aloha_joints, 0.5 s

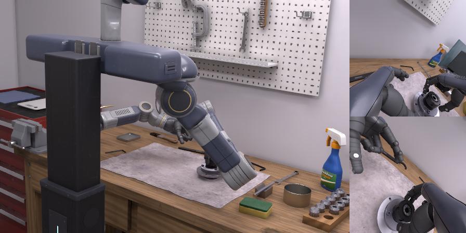R joints 41 42 -80 107 17 -85 46, 484 -102 78, -1 -1 -100, 100 6 -1, 53, tips 15 13 125, 24 81 126, 6 81 126, -10 40 66, -21 39 60. L joints 44 37 -65 79 91 -54 7, 523 20 118, -27 -84 -47, -95 30 0, 93, tips 15 7 124, 24 -101 125, 7 -101 125, -10 -40 66, -22 -39 59. Torso joints 680. Base. Camera -932 -956 677, 78 57 -26, 60 -80 4
[0.766, 0.653, -1.138, 1.376, 1.596, -0.942, 0.124, 0.97, 0.015, 0.007, 0.124, 0.024, -0.101, 0.125, 0.007, -0.101, 0.125, -0.010, -0.040, 0.066, -0.022, -0.039, 0.059, 0.710, 0.731, -1.393, 1.867, 0.290, -1.478, 0.808, 0.55, 0.015, 0.013, 0.125, 0.024, 0.081, 0.126, 0.006, 0.081, 0.126, -0.010, 0.040, 0.066, -0.021, 0.039, 0.060, 0.680, 0.000, 0.000, 0.000]

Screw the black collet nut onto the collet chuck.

[0.765, 0.654, -1.137, 1.373, 1.597, -0.942, 0.122, 0.97, 0.015, 0.007, 0.124, 0.024, -0.101, 0.125, 0.007, -0.101, 0.125, -0.010, -0.040, 0.066, -0.021, -0.039, 0.059, 0.842, 0.967, -1.406, 1.621, 1.252, -1.160, -0.482, 0.56, 0.016, 0.013, 0.125, 0.024, 0.082, 0.126, 0.006, 0.081, 0.126, -0.010, 0.040, 0.066, -0.021, 0.039, 0.060, 0.681, 0.000, 0.000, 0.000]
